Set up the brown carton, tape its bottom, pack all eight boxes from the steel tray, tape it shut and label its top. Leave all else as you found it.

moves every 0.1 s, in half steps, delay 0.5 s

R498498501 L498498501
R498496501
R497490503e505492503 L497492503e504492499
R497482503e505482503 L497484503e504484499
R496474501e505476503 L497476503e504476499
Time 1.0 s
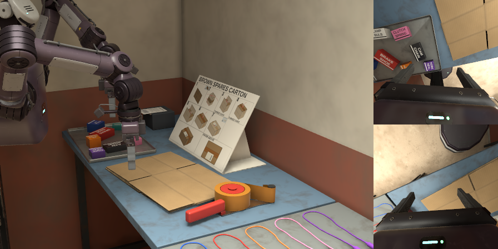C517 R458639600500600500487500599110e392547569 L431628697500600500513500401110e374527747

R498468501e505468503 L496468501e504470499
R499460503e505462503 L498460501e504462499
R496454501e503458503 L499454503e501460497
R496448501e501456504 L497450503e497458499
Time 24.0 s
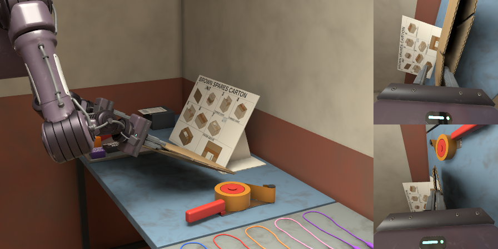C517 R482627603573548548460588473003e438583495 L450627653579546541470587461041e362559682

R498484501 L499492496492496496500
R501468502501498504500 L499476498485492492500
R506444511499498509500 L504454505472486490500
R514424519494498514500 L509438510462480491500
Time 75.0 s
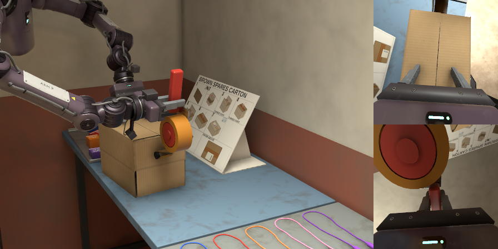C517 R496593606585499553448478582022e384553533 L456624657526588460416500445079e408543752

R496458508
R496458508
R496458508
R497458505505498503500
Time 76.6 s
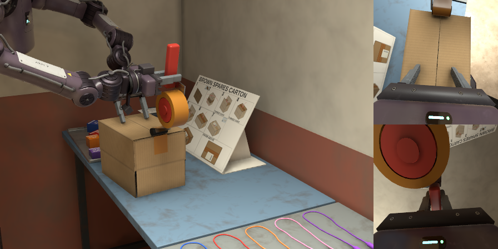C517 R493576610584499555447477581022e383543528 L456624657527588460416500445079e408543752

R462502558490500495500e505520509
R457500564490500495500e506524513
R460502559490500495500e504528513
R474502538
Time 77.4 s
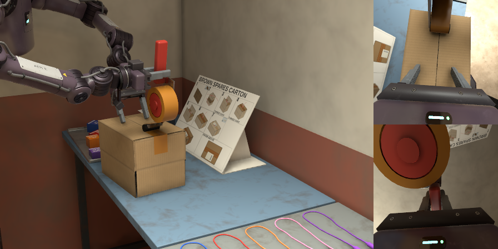C517 R484575625584499554446483583022e384548530 L456624657527588460416500445079e409543752

L504468507501502508460e511476496
L528466508495506525460
L543484516490510541460
R496502501497500497500 L547494516487512546460
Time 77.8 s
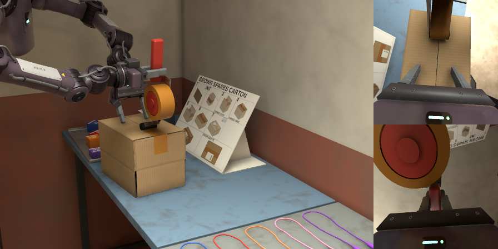C517 R482574628584499554446484583022e384551531 L456624657527588460416500445079e409543752

L545496515489512545460e552470418
L540500513491508538464e552468406
L533510512493506530500
L519522508495504518500
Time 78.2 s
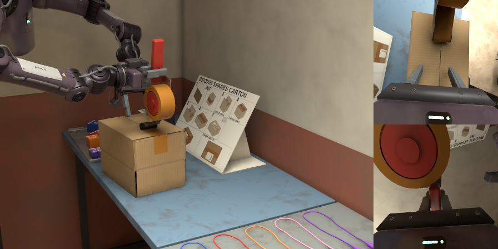C517 R482575628584499554446484583022e384550531 L460620659513590458415487448057e411539751

L506532506
R487502517492500496500 L497528505500500500500
R471500541490500495500
R459500561489500493500 L496516506
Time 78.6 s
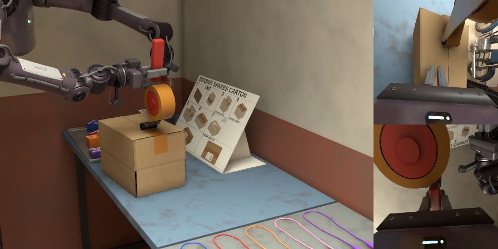C517 R482575628584499554446484583022e384550531 L470620662481585451421457457000e421534735

R452498574486500490500
R448498582482500489500
R445500585480500490500
R442500588479498486500
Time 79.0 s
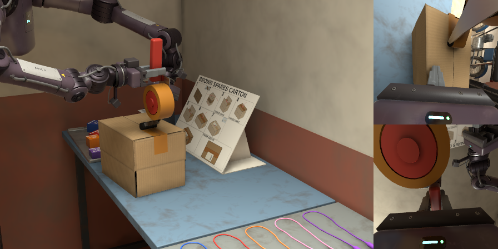C517 R481574630584499554446487583022e384551532 L472624662476583449422452459000e424535723

R439502593474498483500e504568566 L493514504
R438506595474500483500e503568575
R438508595474498483500
R437512593474498485500
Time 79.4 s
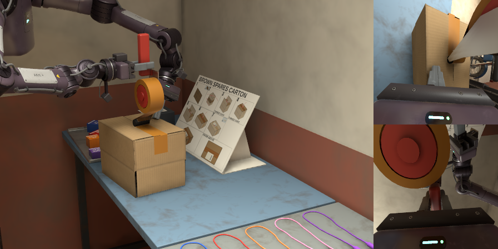C517 R470573646584498554446499584022e384561538 L472624662475582449422452459000e424536722

R439516591474500485500
R440520588474500485500
R440522588476498485500
R443524585477498486500e486528582
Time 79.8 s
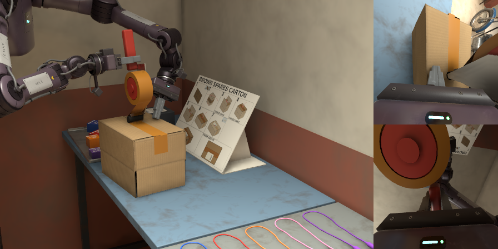C517 R458572665584498554447522582022e384576552 L472624662476583449422452459000e424536722

R446526580477500486500e486522580
R450526575479500488500e483516573
R454522567484500490500e483510564
R461522556487500492500
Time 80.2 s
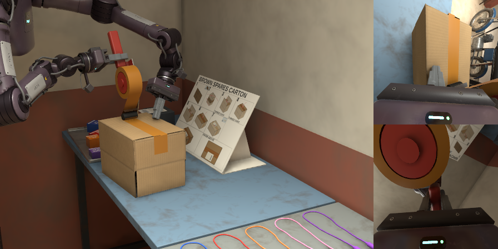C517 R446574684584498555452547574022e381587571 L472624662476583449422452459000e424536722

R467524546487498492500
R475522533487498492500
R485524519489500493500
R495524504492500494500
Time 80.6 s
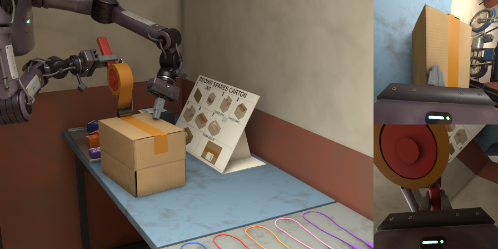C517 R435579701584499555459566563022e377592588 L472624662476582449422452459000e424536722

R503518491492500494500
R506520487
R506528492
R503536495
